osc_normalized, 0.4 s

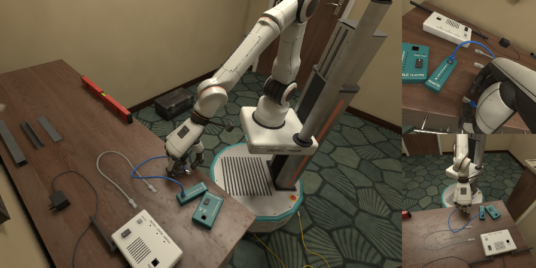R 475 368 787, -13 8 -99, 86 50 -7, 12, tips 25 43 155, 25 90 157, 9 62 105, -14 57 94, -30 55 84. Camera 480 824 1402, -7 -73 -68, -100 3 7

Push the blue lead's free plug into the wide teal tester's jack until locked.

[0.012, -0.034, 0.001, 0.224, 0.174, -0.048, 0.83, 0.000, 0.000, 0.000, 0.000, 0.000, 0.000, 0.000, 0.000, 0.000, 0.000, 0.000, 0.000, 0.000, 0.000, 0.000]
